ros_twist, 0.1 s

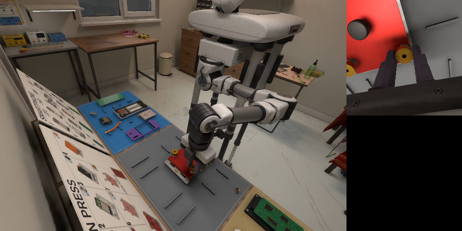R 629 259 64, -1 0 -100, 7 100 0, 25. Base. Camera 940 442 556, -57 -55 -61, -73 68 7

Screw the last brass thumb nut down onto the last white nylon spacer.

twist: {linear: {x: 0.000, y: 0.000, z: 0.000}, angular: {x: 0.00, y: 0.00, z: 0.15}}
gripper: {position: 0.040}
cmd_vel: {linear: {x: 0.000, y: 0.000}, angular: {z: 0.00}}
